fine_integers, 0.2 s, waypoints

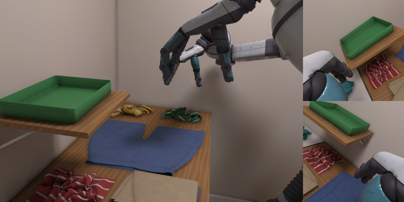R 579 -15 369, 2 14 -99, 94 33 6, 119, tips 21 -14 152, 30 130 154, 6 130 155. L 501 477 529, 0 0 -100, -100 1 0, 119, tips 21 14 152, 30 -130 154, 6 -130 154. Base. Camera 475 1102 669, 20 -92 -33, -97 -23 4
57917,-1492,36864,-17740,-24984,-1948,11900,2126,-1356,15191,2995,12960,15360,573,13028,15451,50053,47701,52901,-22136,22292,-47,11900,2135,1355,15193,2993,-12960,15360,576,-13011,15448,0,0,0

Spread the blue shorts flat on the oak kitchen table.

57870,-1652,35727,-17586,-24998,-2300,11900,2124,-1353,15192,2996,12954,15362,572,13023,15453,50034,47695,52920,-22134,22286,-37,11900,2135,1355,15193,2993,-12959,15360,576,-13010,15449,3,3,0
